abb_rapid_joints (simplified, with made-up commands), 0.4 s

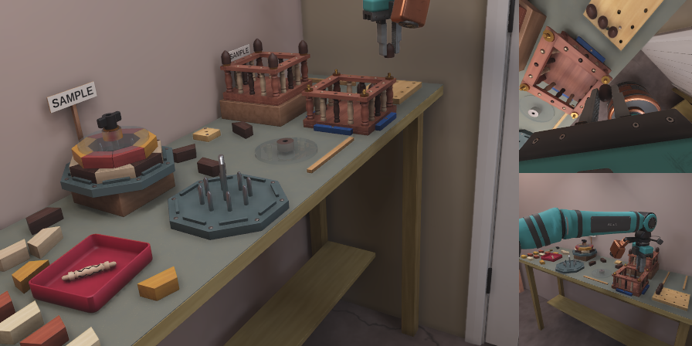R joints 9 8 85 0 87 -168, 730 -101 1019, 0 0 -100, -35 -94 0, 22. Camera -127 950 1324, 73 -55 -41, -63 -77 -9
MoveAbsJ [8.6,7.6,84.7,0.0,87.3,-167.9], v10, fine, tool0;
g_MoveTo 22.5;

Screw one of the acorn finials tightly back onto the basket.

MoveAbsJ [8.6,7.5,87.6,-0.1,84.5,-167.9], v60, fine, tool0;
g_MoveTo 0.1;
